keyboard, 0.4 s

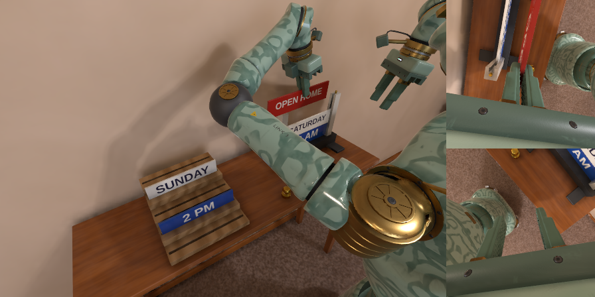R 406 323 583, -32 95 0, 3 1 100, 43. L 224 323 674, 26 96 13, 48 -1 -88, 5. Base. Camera 638, -5 61 79, 100 8 0

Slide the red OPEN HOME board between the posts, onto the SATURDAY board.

L> d57 r10 w70 x5
